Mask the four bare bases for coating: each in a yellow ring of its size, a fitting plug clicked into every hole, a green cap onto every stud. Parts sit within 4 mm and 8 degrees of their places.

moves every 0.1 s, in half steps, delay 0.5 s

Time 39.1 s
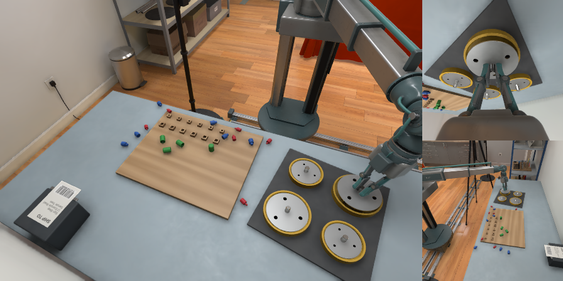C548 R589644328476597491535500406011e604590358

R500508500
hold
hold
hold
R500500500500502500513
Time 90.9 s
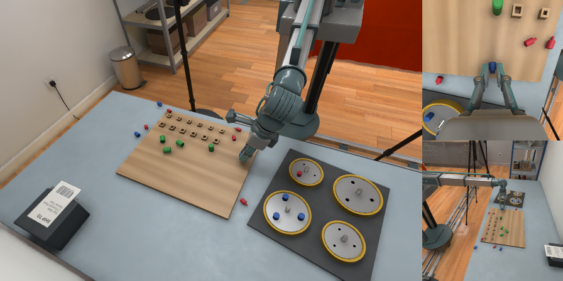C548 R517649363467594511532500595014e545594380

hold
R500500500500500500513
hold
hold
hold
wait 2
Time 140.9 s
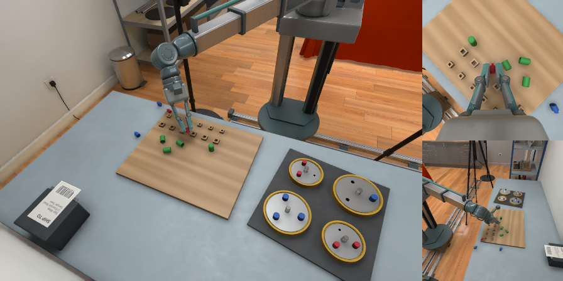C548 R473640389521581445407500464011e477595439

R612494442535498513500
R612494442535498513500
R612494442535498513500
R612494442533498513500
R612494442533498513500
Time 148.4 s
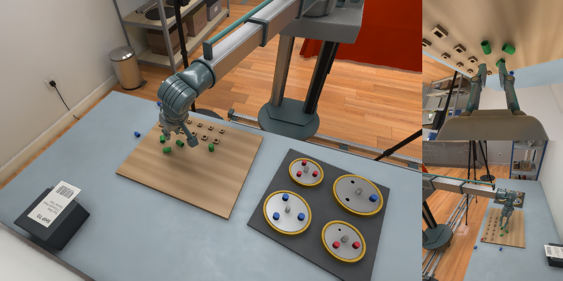C548 R456640385474591533422501437025e486589386

R453538518
R478534509
R493520504
hold
R500502500
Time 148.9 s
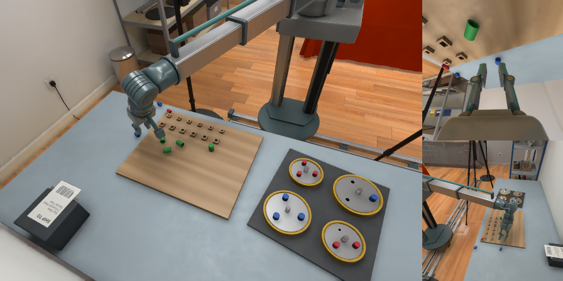C548 R431643395472591531426500432025e464591395

hold
hold
hold
R501510502
R501520504
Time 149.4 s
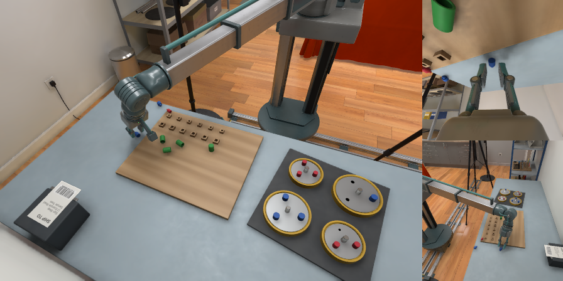C548 R425649397471591530428500431025e459597398

R501524504
R501522502
R500516500
R500512500
hold
hold
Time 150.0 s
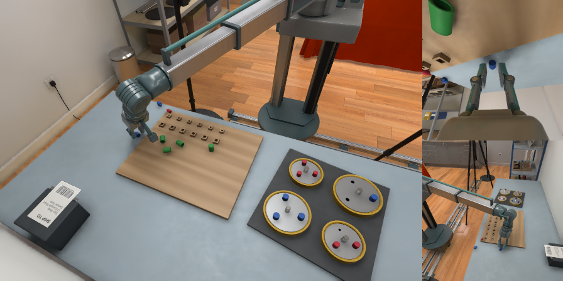C548 R425651398471591530428500431025e459598398

hold
R500502500500500500475
hold
hold
hold
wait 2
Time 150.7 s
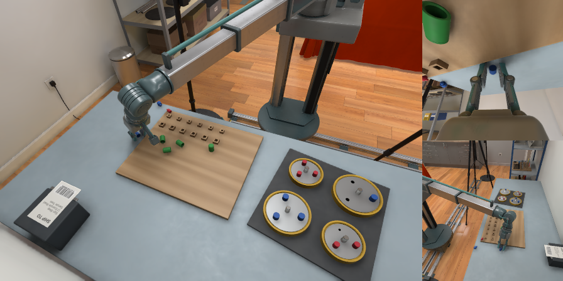C548 R425654398471591530428500431025e459601398

R499494498
R499480498
R504460499
R513440496499502496500
R536434487494504493500
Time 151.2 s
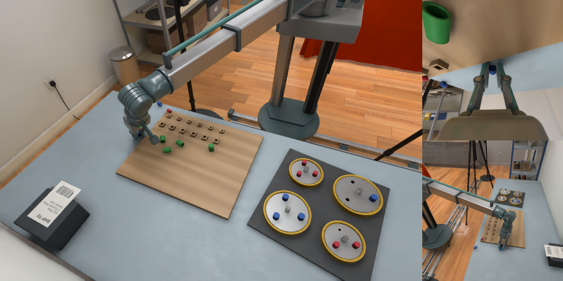C548 R425654398471591530428500431015e459601398

R568436476486506487500
R596448465480508483500
R613464458477510478500
R622480454474512476500
R624492455472512477500
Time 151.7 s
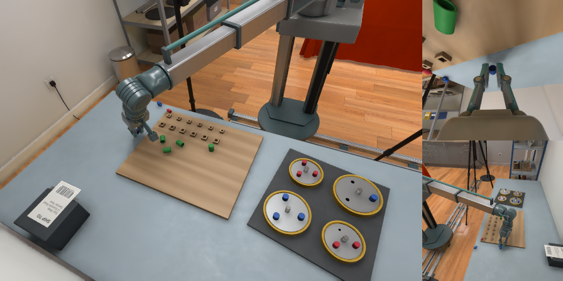C548 R426648397471591530427500431015e460596398

R624496455472512477500
R626498454470510477500
R626498454471510479500
R624500455471512479500
R624500455471512479500
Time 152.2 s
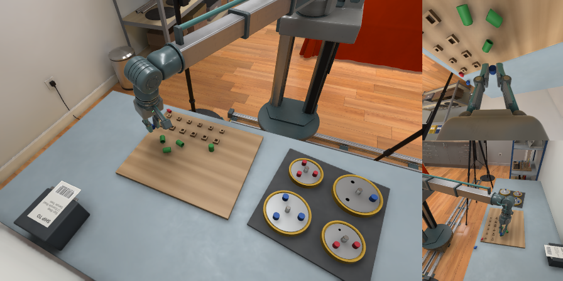C548 R446637390485597518423500436015e471583398

R624500455471512479500
R625500457469512480500
R626500454470510482500
R624500455470510482500
R624500455470510482500
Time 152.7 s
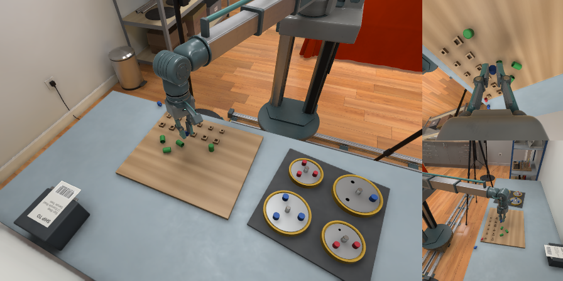C548 R474637380502600497418500443015e489581401

R625500457468512482500
R625502457468512484500
R625502457468512484500
R623502457468510484500
R622502455469510486500
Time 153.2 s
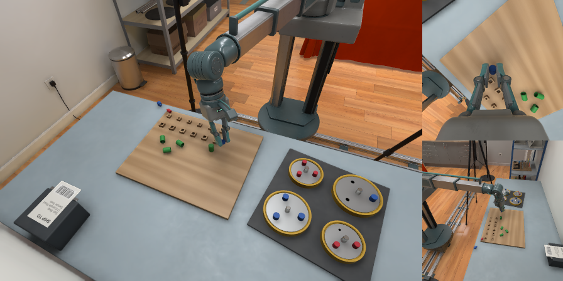C548 R502637370515595473413500450015e508584405

R622502455469510486500
R624502455469512486500
R623502457467512487500
R623502457467512489500
R623504457467510489500
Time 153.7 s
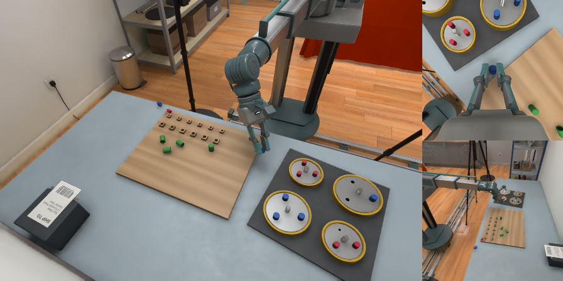C548 R530637360523583450409500458015e530590410

R621504458467510489500
R617506459468510491500
R608512462471510492500
R590518467475508493500
R566522476482506495500
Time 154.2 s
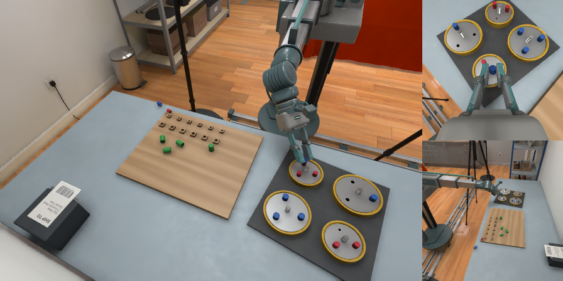C548 R558638350525566429406500467015e554599413

R536526487
R515524495
hold
hold
hold
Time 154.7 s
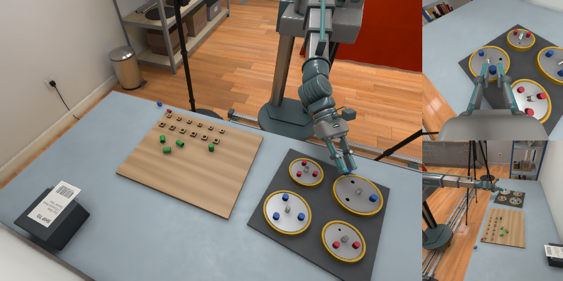C548 R583640341523546414403500474015e577610414

hold
R501506502
R501510502
R501512502
R500510500
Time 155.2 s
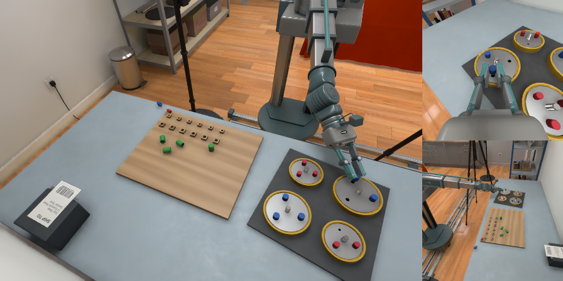C548 R588644339522542412403500475015e582616413

R500510500
R500512500
R500518500
R499526498504500501500
R499532496
R499538496509500502500
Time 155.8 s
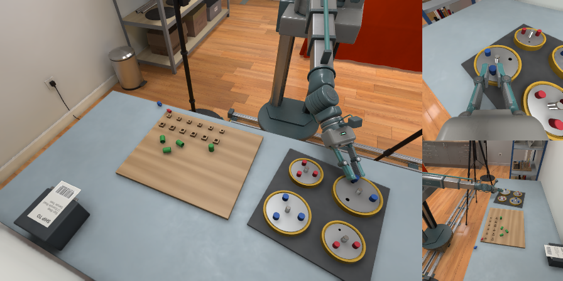C548 R588646340522542412403500475015e582617413

hold
R501530496
R501528496507498502500
hold
hold
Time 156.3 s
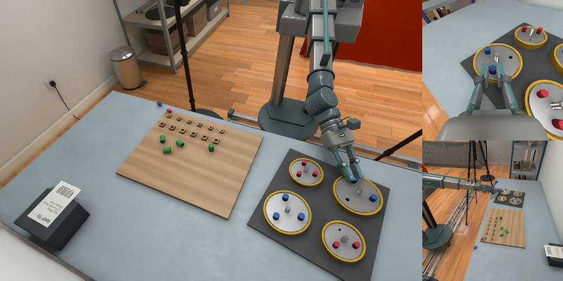C548 R588648340522542412403500475015e582620413

R501516498502498501500
R500504500500498500510
R500500500500500500505
hold
hold
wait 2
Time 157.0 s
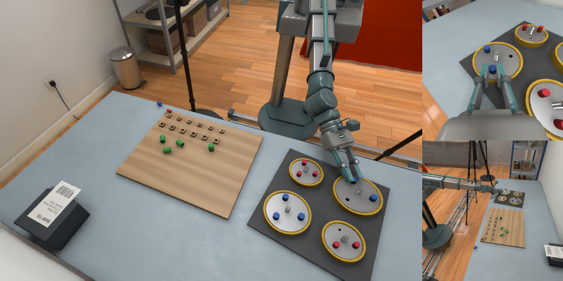C548 R588648340522542412403500476015e582620413

R500486500
R499472502
R486460510500498500500
R468458524500498500505
R439468541500496500500
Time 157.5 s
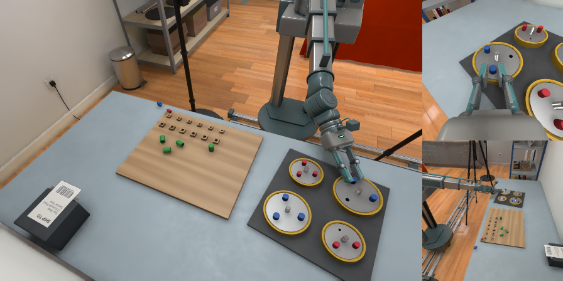C548 R588648340522542412403500476020e582620414

R417482558500496500500
R401492569500494500500
R396496572
R394500573500494500500
R394502571
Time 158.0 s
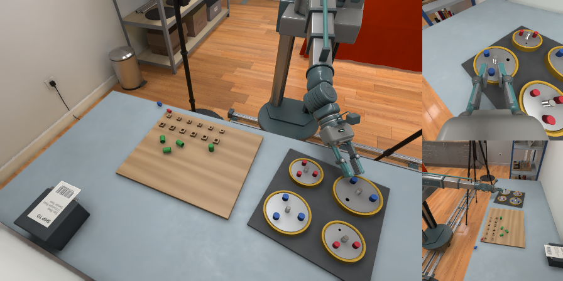C548 R586642341523542412403500475020e579615415

R392502572500494500500
R394502573500494500500
R394502573500494500500
R394504573500496500500
R394504573500496500500
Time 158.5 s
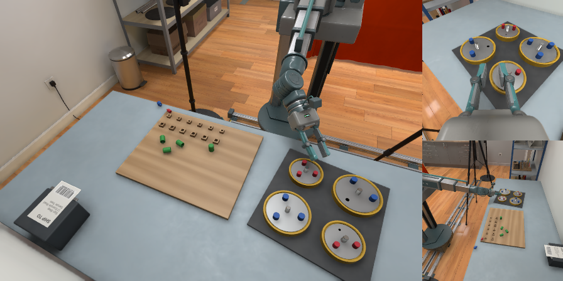C548 R565640356526542413404500471025e560612428

R394504573500494500500
R394502573
R394502571500494500500
R394502573
R394502573502494499500
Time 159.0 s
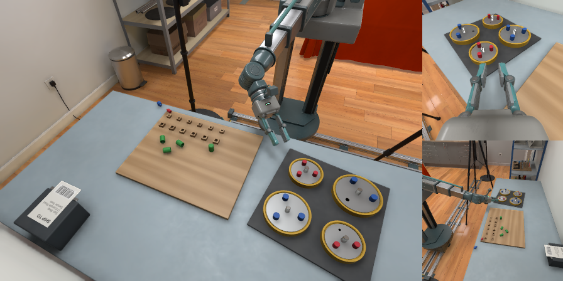C548 R541640372530542414406500467025e538613441

R394502573
R394502571501494502500
R394504571501494502500
R394504573500494500500
R394502573500496500500
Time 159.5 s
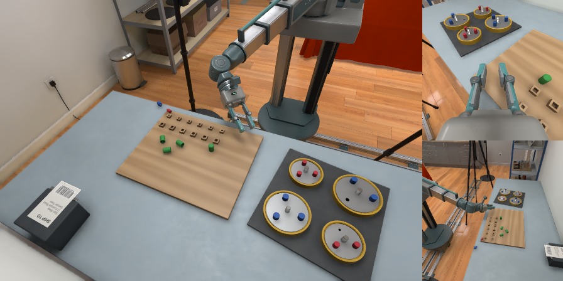C548 R517641389533542415407500463025e516614454

R394502573500496500500
R394502573500494500500
R394504573
R394502573500494500500
R394502573
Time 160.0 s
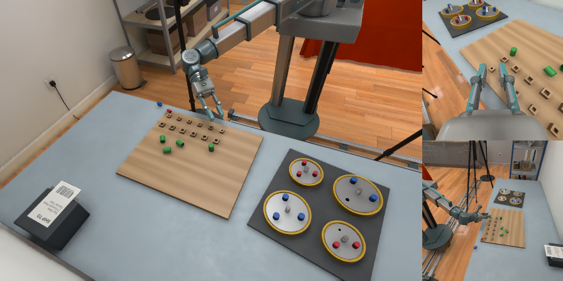C548 R493641405537542417409500459025e492614466

R394504571500494500500
R394506571500494500500
R396508570500494500500
R401512569
R415518558502496499500
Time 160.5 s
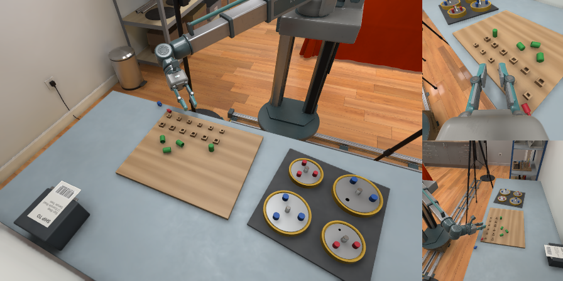C548 R469642421540542418410500456025e469615479

R433526547
R457528530
R477528515
R491518505
hold
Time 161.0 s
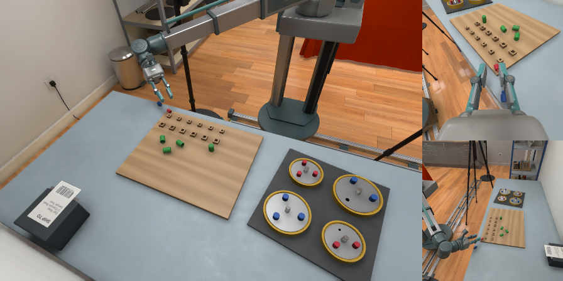C548 R446643437543542420412500452025e444616492

hold
R500502500
hold
hold
hold
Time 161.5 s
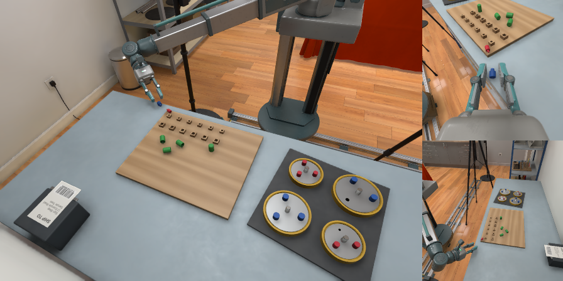C548 R436649444545542421413501451025e434621497

R502508501
R504518501
R504524501
R502522501
R500516500
R498512501
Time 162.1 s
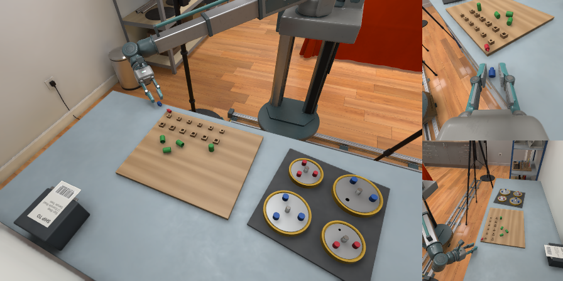C548 R436649444544542421413501451025e434621497

hold
hold
hold
R500500500500498500475
hold
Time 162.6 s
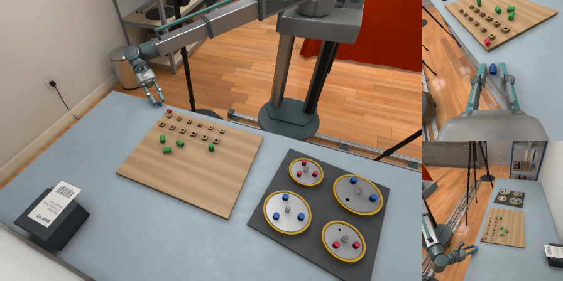C548 R437653444544542421413501451025e435625497

hold
hold
hold
hold
R500498500
R502486499
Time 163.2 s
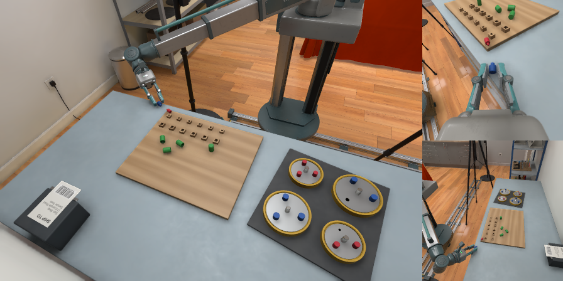C548 R436654444545542421413500451016e434626497

R505472496501500502500
R520462484506500505500
R540460467511498507500
R565466445517494509500
R583472429522492512500
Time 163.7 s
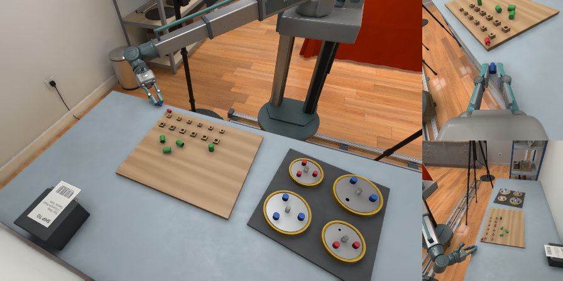C548 R436654444545542421413501450014e434626497

R595480420525492515500
R598486417526492517500
R600490414526492517500
R600492414526490517500
R600492414526490517500
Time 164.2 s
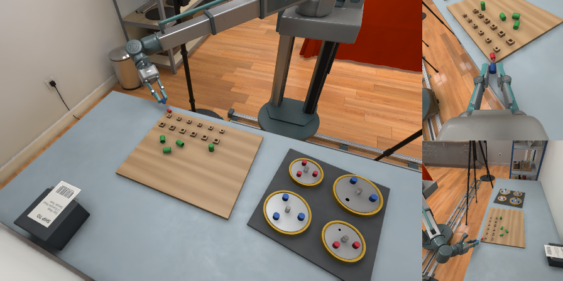C548 R445646437544550426414500449014e441616491

R600494416526492517500
R600494416524492518500
R600492416525492520500
R600492416525490520500
R600494416525492520500
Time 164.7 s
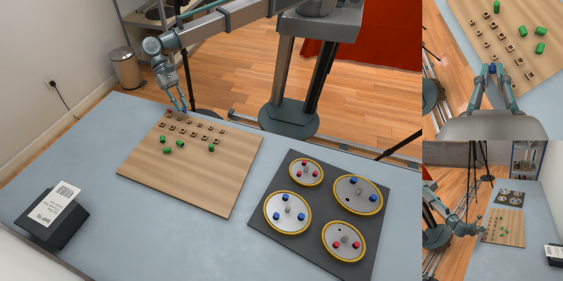C548 R467643419541569441418500443014e462603468

R602494414522492518500
R602494414522492518500
R600494416523490520500
R600494416523490520500
R600494416523492520500
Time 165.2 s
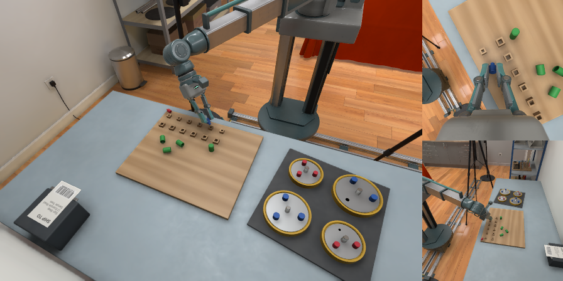C548 R489642400533585459422500437014e487594443

R600494416523492520500
R600496416523492520500
R600496416521492523500
R600496416521492523500
R600494416521490523500
